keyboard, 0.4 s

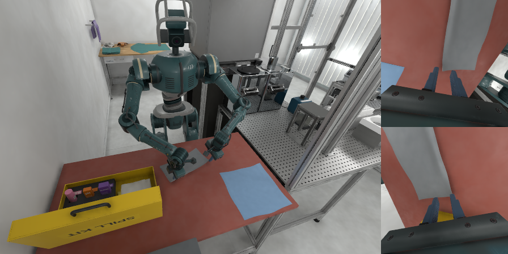R -65 782 611, -19 95 26, 48 32 -82, 28. L 138 779 739, -19 95 26, -49 -32 81, 29. Base. Camera 843, 2 60 80, 100 -4 0

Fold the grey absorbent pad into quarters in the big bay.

R> a8 r4 w38 k6 e12 l2 z3 L> a8 r5 s10 k6 e12 l2 z4
